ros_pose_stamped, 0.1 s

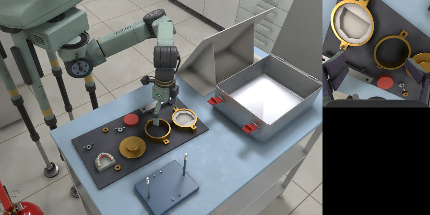R 656 -20 87, 0 0 -100, 12 -99 0, 112. Base. Camera 1025 -643 862, -36 59 -72, 85 53 1
pose: {position: {x: 0.6559, y: -0.0203, z: 0.0867}, orientation: {x: 0.998, y: 0.061, z: -0.002, w: 0.001}}
gripper: {position: 0.1119}
base: {forward: 0.0000, left: 0.0000, turn_left: 0.000}

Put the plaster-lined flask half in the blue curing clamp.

pose: {position: {x: 0.6873, y: 0.0117, z: 0.0796}, orientation: {x: 0.998, y: 0.069, z: 0.002, w: -0.001}}
